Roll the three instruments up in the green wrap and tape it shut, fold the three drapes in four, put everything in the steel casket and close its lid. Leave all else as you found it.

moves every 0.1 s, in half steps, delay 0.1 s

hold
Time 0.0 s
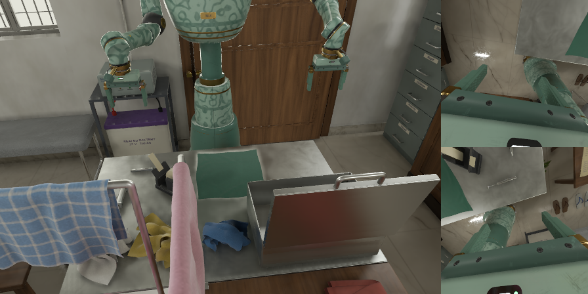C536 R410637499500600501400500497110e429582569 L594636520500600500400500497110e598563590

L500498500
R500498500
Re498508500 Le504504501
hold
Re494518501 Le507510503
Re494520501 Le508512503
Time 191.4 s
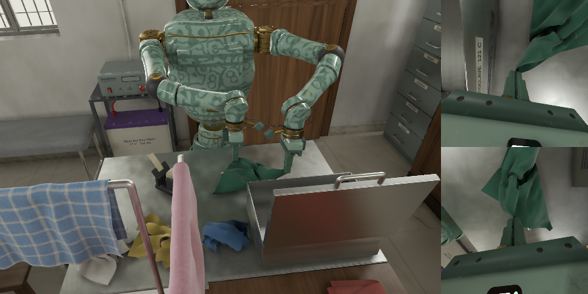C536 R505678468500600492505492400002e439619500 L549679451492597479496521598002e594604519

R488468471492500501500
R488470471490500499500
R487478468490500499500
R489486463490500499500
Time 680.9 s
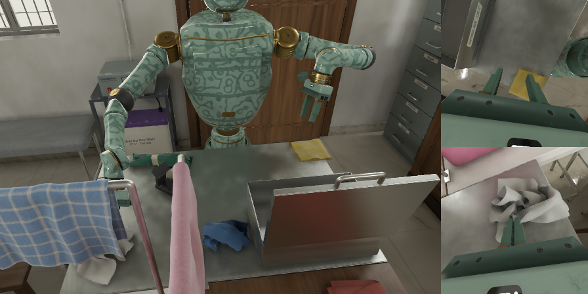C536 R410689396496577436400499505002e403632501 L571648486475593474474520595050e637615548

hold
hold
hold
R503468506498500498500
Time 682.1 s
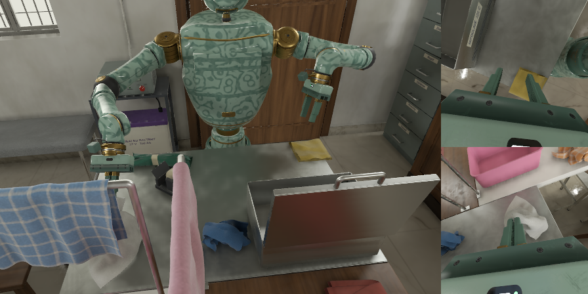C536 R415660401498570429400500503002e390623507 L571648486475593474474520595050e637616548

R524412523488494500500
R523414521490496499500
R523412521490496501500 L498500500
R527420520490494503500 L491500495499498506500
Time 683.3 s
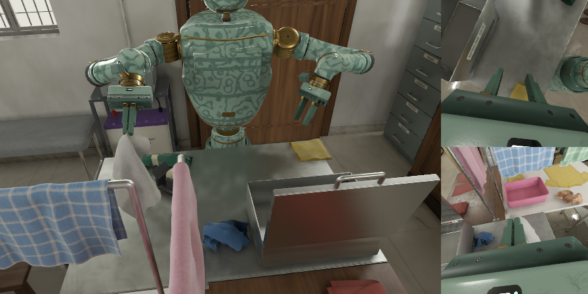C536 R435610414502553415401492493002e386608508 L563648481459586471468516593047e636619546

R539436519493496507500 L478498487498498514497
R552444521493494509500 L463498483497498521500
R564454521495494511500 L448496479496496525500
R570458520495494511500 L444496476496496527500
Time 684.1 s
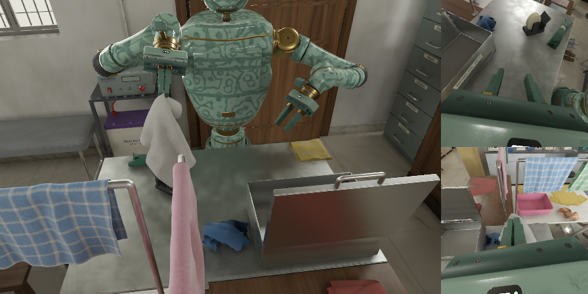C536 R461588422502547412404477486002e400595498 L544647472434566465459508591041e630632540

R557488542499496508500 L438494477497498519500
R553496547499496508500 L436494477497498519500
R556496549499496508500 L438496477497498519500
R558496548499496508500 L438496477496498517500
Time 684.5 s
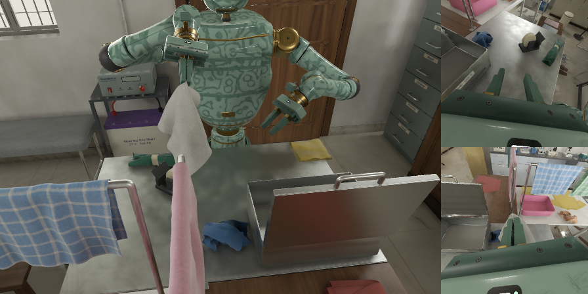C536 R474585431502546411406471483002e408589495 L530646466425555463457503590041e622641533

R553496545501496508500 L442496476498496514500
R530498528 L464496487497498510500
R510498511500498502500 L487498496
hold
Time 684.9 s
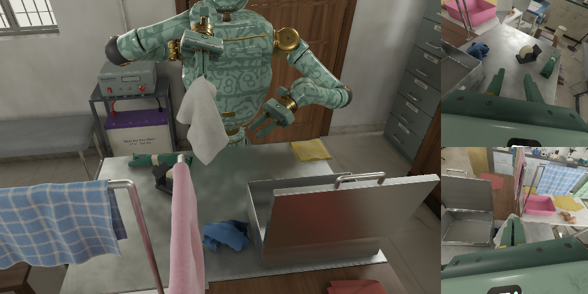C536 R483585438502547412407467481002e415584493 L521646462421547461456500590041e614648528

hold
hold
hold
hold
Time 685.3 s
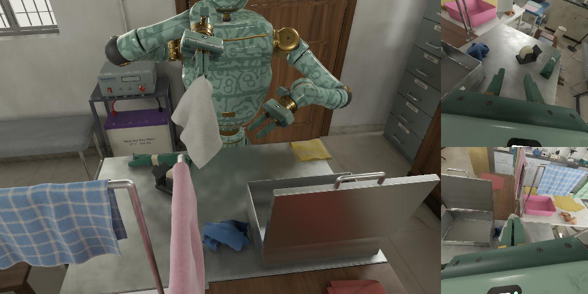C536 R483585438502547412408467480002e415584493 L521646462421547460455500590041e614648528

hold
hold
hold
hold
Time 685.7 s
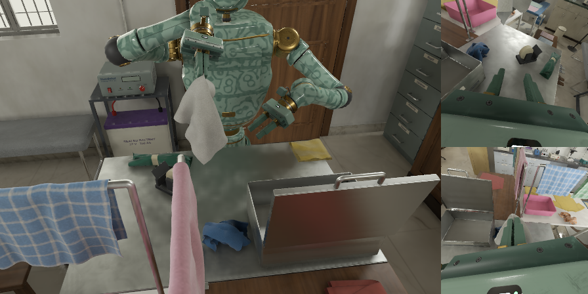C536 R483585438502547412408467480002e415584493 L521646462421547460455500590041e614648528

hold
hold
hold
hold
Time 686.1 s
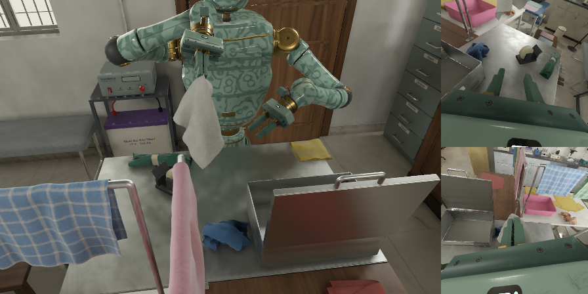C536 R483585438502547412408467480002e415584493 L521646462421547460455500590041e614648528

hold
hold
hold
hold
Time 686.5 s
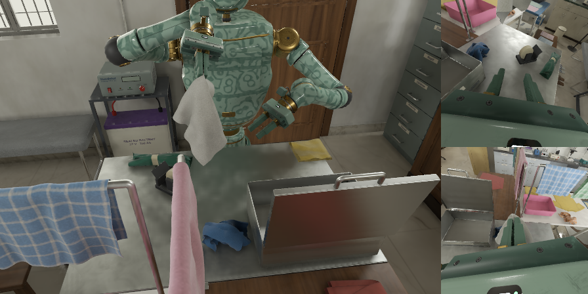C536 R483585438502547412408467480002e415584493 L521646462421547460455500590041e614648528

hold
hold
hold
hold
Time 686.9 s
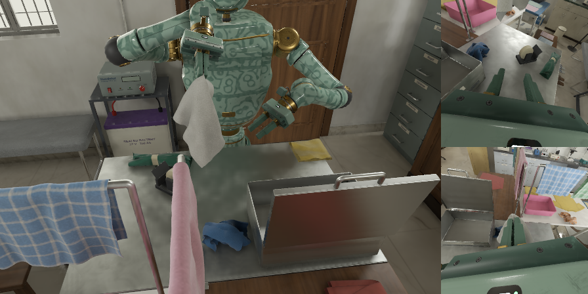C536 R483585438502547412408467480002e415584493 L521646462421547460455500590041e614648528

hold
hold
hold
hold
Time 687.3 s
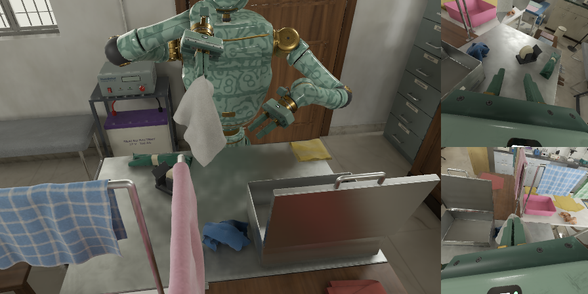C536 R483585438502547412408467480002e415584493 L521646462421547460455500590041e614648528

hold
hold
hold
hold
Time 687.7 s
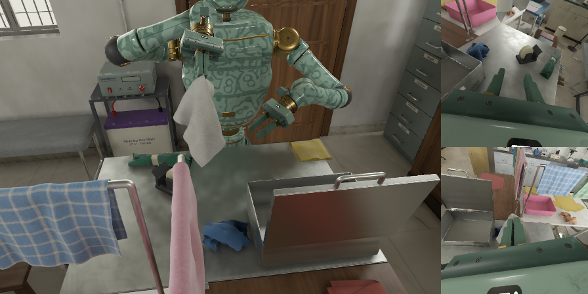C536 R483585438502547412408467480002e415584493 L521646462421547460455500590041e614648528

hold
hold
hold
hold
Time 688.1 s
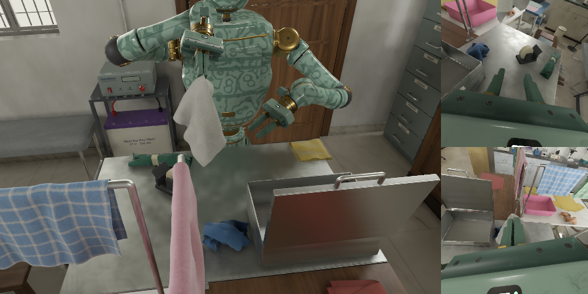C536 R483585438502547412408467480002e415584493 L521646462421547460455500590041e614648528

hold
hold
hold
hold
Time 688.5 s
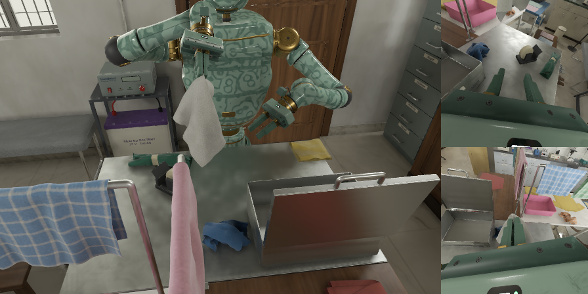C536 R483585438502547412408467480002e415584493 L521646462421547460455500590041e614648528

hold
hold
hold
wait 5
R500490516 L494496499493504509497
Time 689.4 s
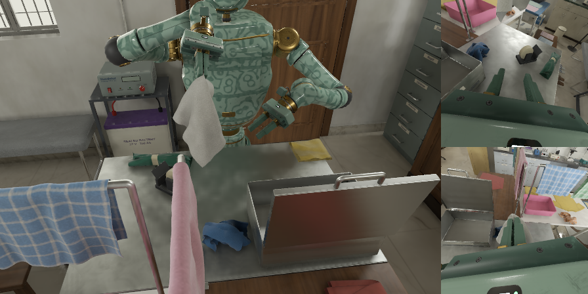C536 R483585438502547412408467480002e415584493 L521646462421547460455500590041e614648528

R499480533 L489494495484508518500e485534522
R498476541 L487492494479510523500
R498478539 L487492494479510523500
R499480536 L489492494479510523500
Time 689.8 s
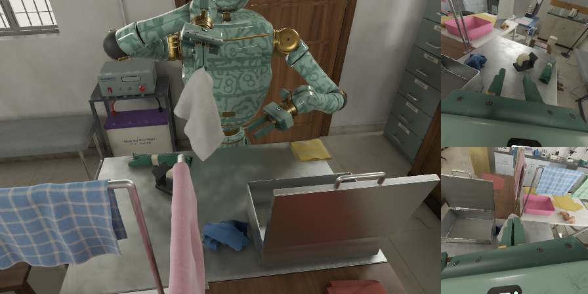C536 R483581445502546411408467480002e414580495 L518645461414532461461505592038e611653531

R499480536 L489492494481510523500
R499478536 L489492495481510523500
R500478538 L489492495479510523497
R498478539 L489492495479510523500
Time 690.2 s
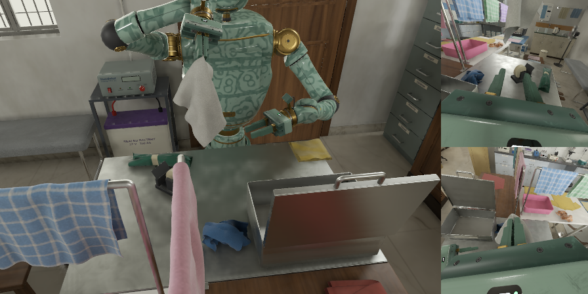C536 R483577453502546411408467480002e413573498 L516643460407511465466513593038e606661535

R497480535 L487490494479508523500
R500484528 L475488492479508523500
R499488520 L464486489481510523500
R498490516 L460484488481510523500
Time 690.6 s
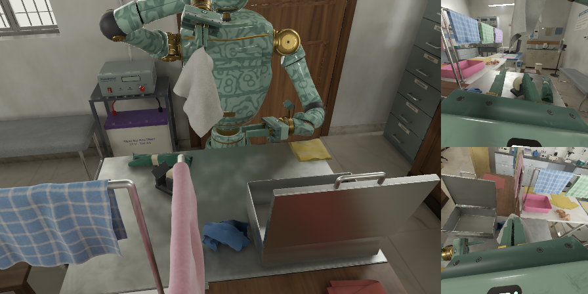C536 R483573460502546411408467480002e412566502 L512641458405489471470521593035e594669536

R498490516 L458482488479510523500
R500490516 L458482490479510523500
R500490516 L460482490481510523497
R500490516 L460484488481510521500
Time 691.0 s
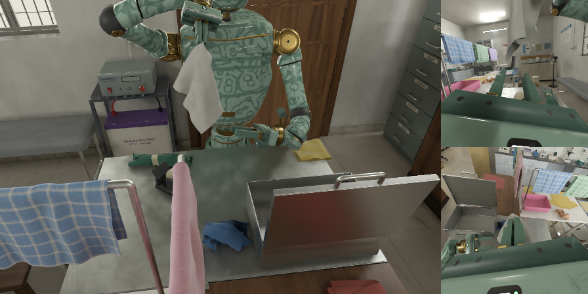C536 R483571463502547412408467480002e412563504 L503637455407468482472530591033e578672532

R498490516 L460484490481510521500
R498490516 L462484489481508523500
R500490516 L464486491483508521500
R501494510 L477490495488506512500
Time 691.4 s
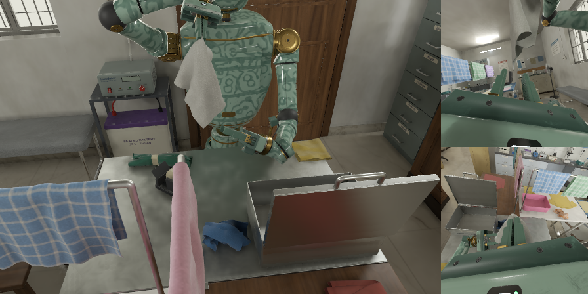C536 R482569466502547412408467480002e411560507 L495634452413451495473539588032e563671525

L492496499497502505500
R500500502
hold
hold
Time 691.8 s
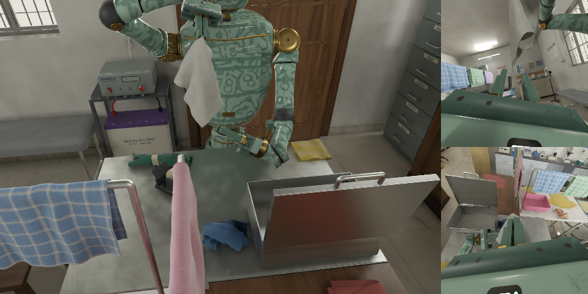C536 R482569467502547412408467480002e412559507 L493634452415448498473541587032e559669522

hold
hold
R500498502
hold
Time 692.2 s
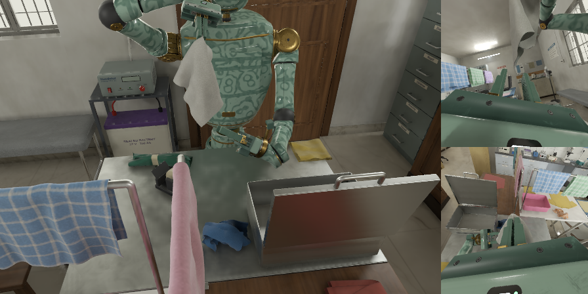C536 R482569467502547412408467480002e411559507 L493634452415448498473541587032e559669522

hold
hold
hold
hold
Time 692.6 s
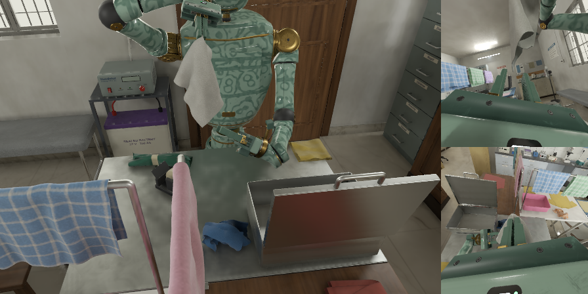C536 R482569467502547412408467480002e411559507 L493634452415448498473541587032e559669522

hold
hold
hold
hold
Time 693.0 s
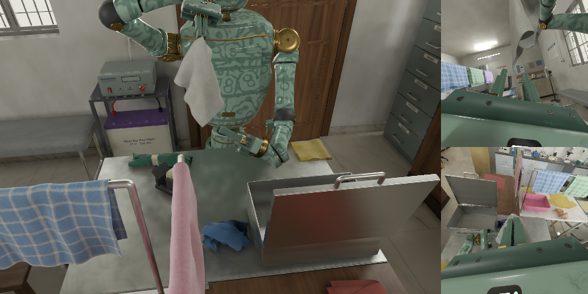C536 R482569467502547412408467480002e411559507 L493634452415448498473541587032e559669522

hold
L482484501
L464472499
L454466501
L454468501498500500497
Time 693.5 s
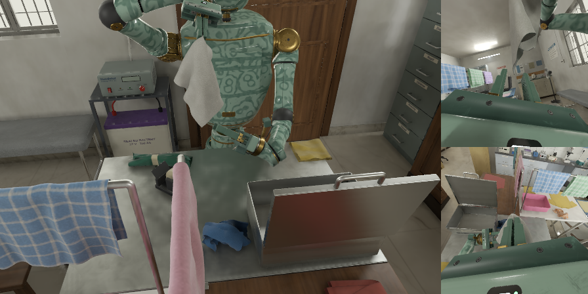C536 R482569467502547412408467480002e411559507 L489631452415448498473541587032e556668521

L456468500
L462472500
L476482501
hold
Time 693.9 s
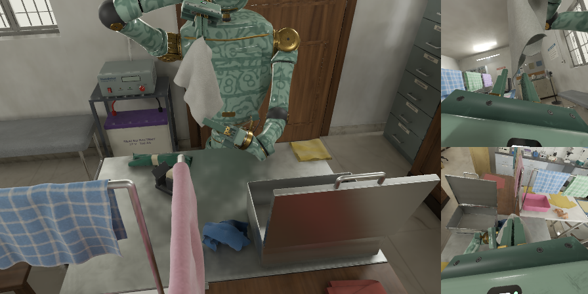C536 R482569467502547412408467480002e411559507 L480625451415448499473541587029e550665519

hold
L502500500500500500495
L500500500
L500498502500500500496
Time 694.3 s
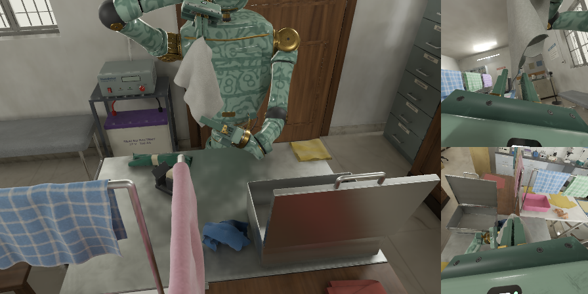C536 R482569467502547412408467480002e411559507 L478623451415448498473541587024e550665519

L500498502
hold
L500500500500500500495
hold
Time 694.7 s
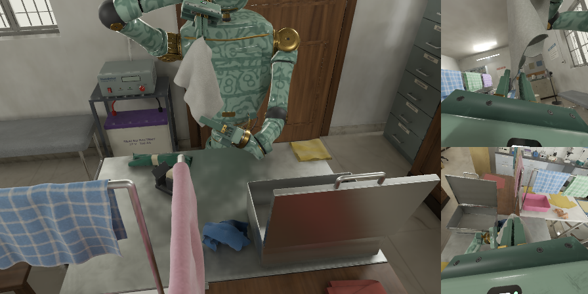C536 R482569467502547412408467480002e411559507 L478623451415448498473541587020e550665519

L500498502500500500495
L500498502
L500500502500500500497
hold
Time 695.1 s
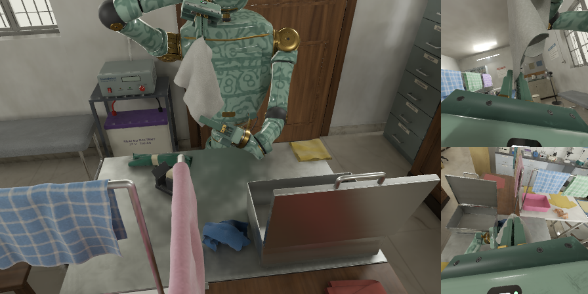C536 R482569467502547412408467480002e411559507 L478623452415448498473541587010e550665519

L500498500500500500506
hold
hold
L500500502500500500497
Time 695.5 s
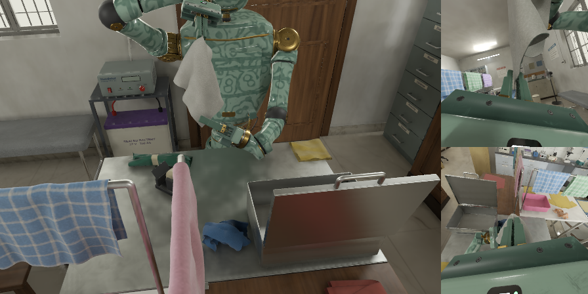C536 R482569467502547412408467480002e411559507 L478623451415448498473541587009e550665519

hold
hold
L500498500500500500497
hold
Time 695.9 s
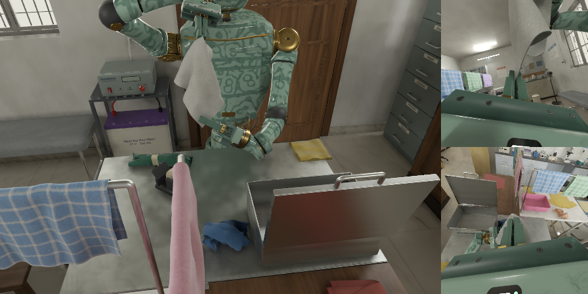C536 R482569467502547412408467480002e411559507 L478623451415448498473541587003e550665519

hold
L500500502500500500504
hold
hold
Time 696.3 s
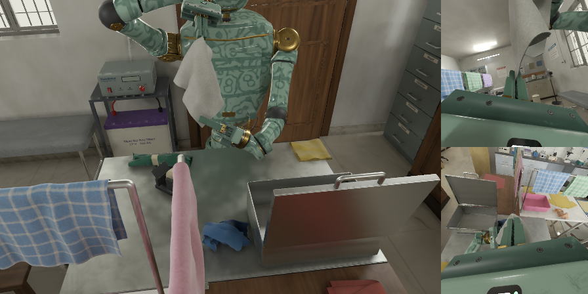C536 R482569467502547412408467480002e411559507 L478623451415448498473541587002e550665519

hold
hold
hold
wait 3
R494502489500498500500 L502492502512504498500
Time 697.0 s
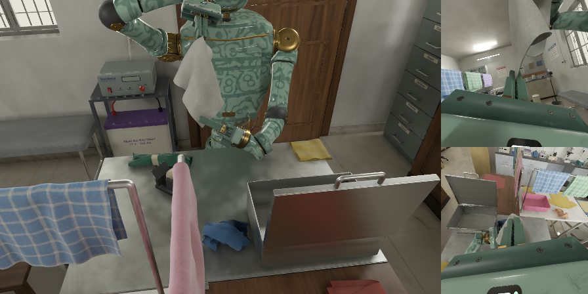C536 R482569467502547412408467480002e411559507 L478623451415448498473541587002e550665519

R489504477502496498500 L507486503526510496500
R488506473502494498500 L507484503531512493500
R488506473500492498500e485542480 L507484503531512493500
R486506474500494498500e487544480 L509484505530512496500
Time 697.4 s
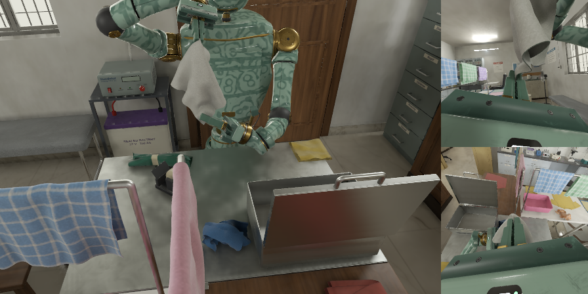C536 R480570462506548412408469477002e409564505 L479621452413451495480525595002e554666519

R486506474500494498500 L509486505530512496500
R488506473502494500500 L508484503532512495500
R488506473502494498500 L507484503531512493500
R488506475500494498500 L509484505529512494500
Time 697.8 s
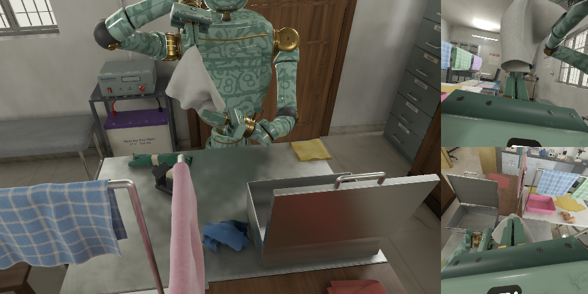C536 R477571456511549413409470472002e406573502 L481617452410456492490502599002e560665518

R486506476500494498500 L509484505530512496500
R486506474502494498500 L507484503530512496500
R488506473502492498500 L507486503530512496500
R488506473500494498500 L509484505529512494500
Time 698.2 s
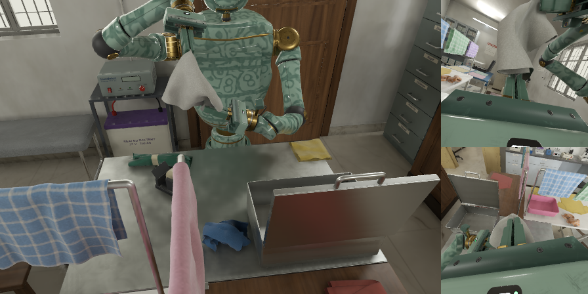C536 R474573450516549414410472467002e403580500 L482614453408462491499480598002e568662515

R486506476500494498500 L509486505531512493500
R486506476502494498500 L509484505532510495500
R486506476502494498500 L509484505530510496500
R489512479500492498500 L508482503532508495500
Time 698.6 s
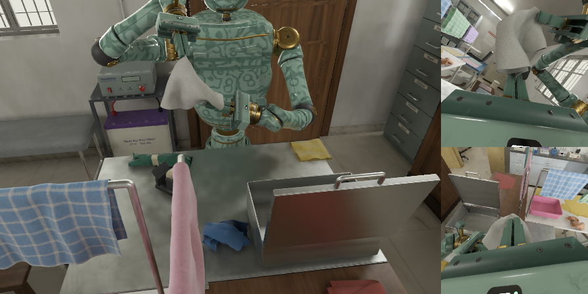C536 R471575444520550416411473463002e401586499 L484611454406468490505457590002e576658512

R490516485500492498500 L508478503534504497500
R490520489502492498500 L507476503536500497500
R492520489502492498500 L507478503536500497500
R492520489502492498500 L508478503536500497500
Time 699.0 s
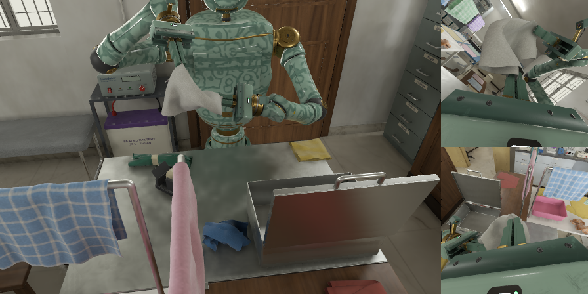C536 R469578441525550417413475458002e398592499 L485607454405473486506437578002e584651509

R490520487502494498500 L508478503536500497500
R490520489502492498500 L508478503536500497500
R490522489502492498500 L508478503536500497500
R490520487502492498500 L507478503536500497500e544420485
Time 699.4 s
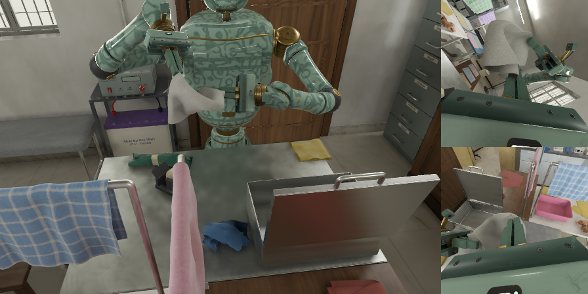C536 R467583438532551420415477452002e396598500 L487602454404481479505417555002e594640505

R490520487502492498500 L507478503536500499500e541416488
R490520489502492498500 L508478503536500499500e535416493
R490520489500492498500 L508478503536500497500e528418496
R490520489500492498500 L509476505536500495500
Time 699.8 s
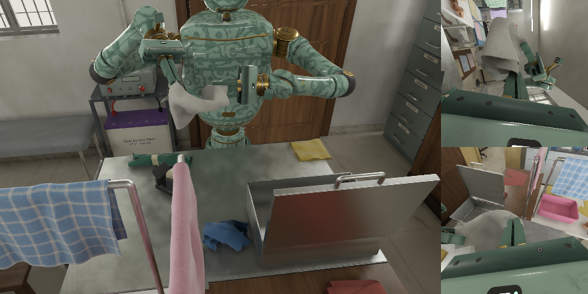C536 R465588435537551422418479447002e393603502 L489597455404488475504405530002e603622503

R490520489501492496500 L509478505536500497500
R490520489501494496500 L509478505536500497500
R492518489502494498500 L507480503534500497500
R495510495 L504486501520500499500
